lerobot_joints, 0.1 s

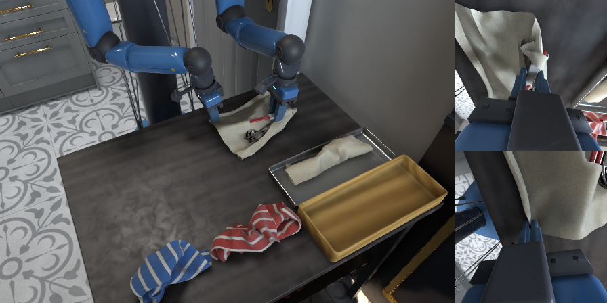R joints -38 1 103 8 -97 -51, 364 44 21, 0 18 -98, 100 0 0, 3. L joints 2 6 102 5 -108 89, 467 207 47, 0 -9 -100, 100 -1 0, 21. Torso joints 650. Base. Camera 1104 -284 790, -58 30 -76, 46 89 -1
{"right_j1.pos": -37.8, "right_j2.pos": 0.8, "right_j3.pos": 102.9, "right_j4.pos": 8.1, "right_j5.pos": -97.5, "right_j6.pos": -50.6, "right_grip.pos": 4, "left_j1.pos": 1.6, "left_j2.pos": 5.7, "left_j3.pos": 102.3, "left_j4.pos": 5.2, "left_j5.pos": -107.8, "left_j6.pos": 89.4, "left_grip.pos": 22, "t1.pos": 650.0, "forward.pos": 0.0, "left.pos": 0.0, "turn_left.pos": 0.0}

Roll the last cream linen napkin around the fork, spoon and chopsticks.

{"right_j1.pos": -37.8, "right_j2.pos": 0.8, "right_j3.pos": 103.0, "right_j4.pos": 8.1, "right_j5.pos": -97.5, "right_j6.pos": -50.6, "right_grip.pos": 5, "left_j1.pos": 2.6, "left_j2.pos": 5.6, "left_j3.pos": 103.2, "left_j4.pos": 7.3, "left_j5.pos": -108.9, "left_j6.pos": 93.2, "left_grip.pos": 15, "t1.pos": 650.1, "forward.pos": -0.1, "left.pos": 0.0, "turn_left.pos": 0.0}
